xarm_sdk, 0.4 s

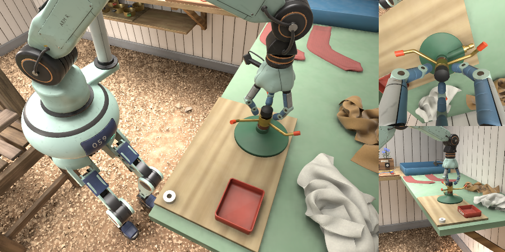R 518 258 945, 0 0 -100, 71 70 0, 44, tips 0 -30 146, 26 15 146, -26 15 146. Base. Camera 656 -232 1417, -44 51 -74, 80 60 -6
arm.set_servo_cartesian([517.7, 257.6, 944.9, -179.9, 0.0, 134.5])
arm.set_gripper_position(266)
arm.move_thumb(0.0, -30.1, 146.2)
arm.move_index(26.2, 15.3, 146.4)
arm.move_middle(-26.3, 15.1, 146.4)
base.move(0.0, 0.0, 0.0)

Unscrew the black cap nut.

arm.set_servo_cartesian([517.5, 257.5, 945.2, -179.9, 0.0, 79.8])
arm.set_gripper_position(267)
arm.move_thumb(0.0, -30.9, 146.2)
arm.move_index(25.6, 15.5, 146.7)
arm.move_middle(-26.3, 15.2, 146.3)
